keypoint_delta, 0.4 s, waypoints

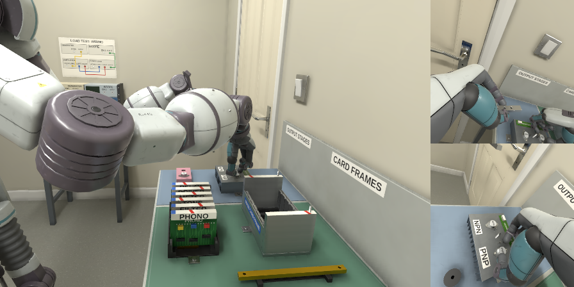R 88 358 853, -8 99 -7, 56 10 82, 14, tips 24 34 134, 26 82 135, 9 55 92. L 36 223 1078, 31 58 -76, -92 -1 -39, 1, tips 22 -42 153, 24 -70 155, 8 -56 78. Base. Camera 407, 1 28 96, 100 -4 0

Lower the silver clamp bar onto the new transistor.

R486466496512501501496499500t500500500i500500500m500500501 L500500500504499502496499498t502489497i502510496m500500500 B500500500
